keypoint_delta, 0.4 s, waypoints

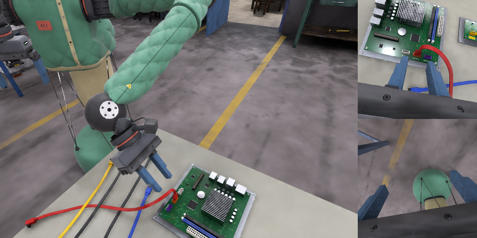R -463 285 535, 0 100 0, -99 0 -12, 110. L -56 435 289, 55 76 -34, -53 0 -85, 33. Camera 505, -2 64 77, 100 3 0

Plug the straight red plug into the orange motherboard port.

R499500500501500501501500501 L469442519499499499499500499
